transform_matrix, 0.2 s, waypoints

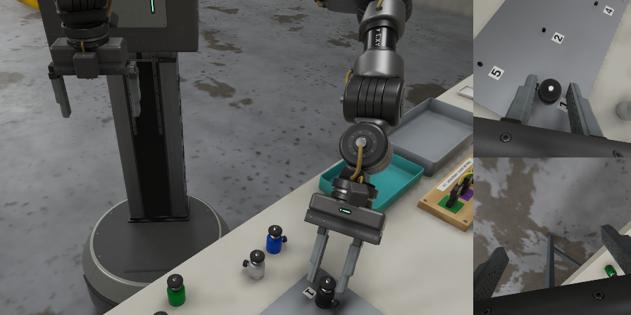R 456 12 218, 0 0 -100, 0 100 0, 110. L 716 375 61, 58 -33 -75, -55 -83 -6, 35. Camera 1117 202 576, -81 6 -58, 6 100 2
right matrix: -1.000 0.000 0.000 0.456 0.000 1.000 -0.001 0.012 0.000 -0.001 -1.000 0.218; gripper: 0.110
left matrix: 0.601 -0.551 0.580 0.716 -0.448 -0.832 -0.326 0.375 0.662 -0.064 -0.747 0.061; gripper: 0.035

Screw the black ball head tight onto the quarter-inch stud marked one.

right matrix: -1.000 0.000 0.000 0.457 0.000 1.000 0.000 0.012 0.000 0.000 -1.000 0.218
left matrix: 0.847 -0.298 0.440 0.718 -0.265 -0.955 -0.136 0.376 0.460 -0.002 -0.888 0.061
